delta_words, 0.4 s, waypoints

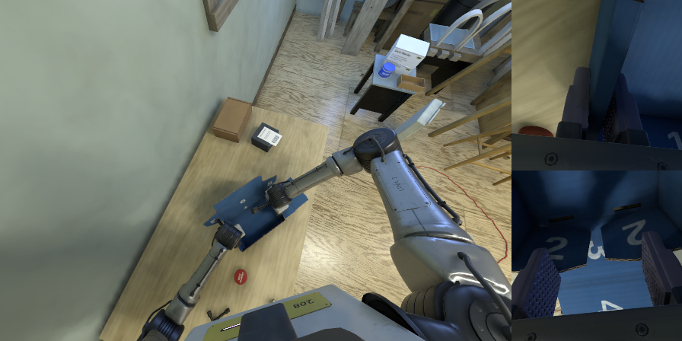R 87 785 138, 0 100 0, -56 0 83, 72. L -96 823 4, -1 100 0, 83 1 56, 15. Base. Camera 876, 0 93 36, 100 0 0

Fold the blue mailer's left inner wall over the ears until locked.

R down 4 near 1 tipaway 0 open 1 L left 3 down 7 near 3 tipaway 0 close 6 B500500500
